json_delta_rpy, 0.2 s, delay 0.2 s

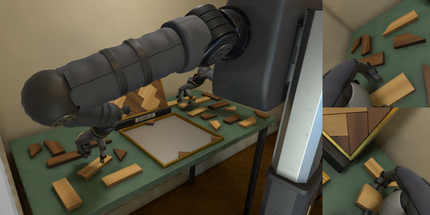R 559 -278 840, 0 0 -100, 99 10 0, 39, tips 15 19 124, 24 74 125, 6 74 125, -10 40 60, -21 41 54. L 421 351 847, 0 0 -100, -96 -29 0, 53, tips 15 -13 124, 24 -81 125, 6 -81 125, -10 -40 66, -22 -39 60. Base. Camera -254 657 1339, 67 -63 -39, -68 -73 1

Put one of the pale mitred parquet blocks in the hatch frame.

{"right": {"position": {"x": -28.3, "y": 43.0, "z": 12.8}, "rotation": {"roll": 0.0, "pitch": -0.1, "yaw": 7.1}, "grip": 0.26, "middle": {"middle_x": 0.3, "middle_y": -1.0, "middle_z": -0.4}, "ring": {"ring_x": 0.1, "ring_y": 1.0, "ring_z": -0.2}, "little": {"little_x": -0.1, "little_y": 0.1, "little_z": -1.0}}, "left": {"grip": 0.55}}
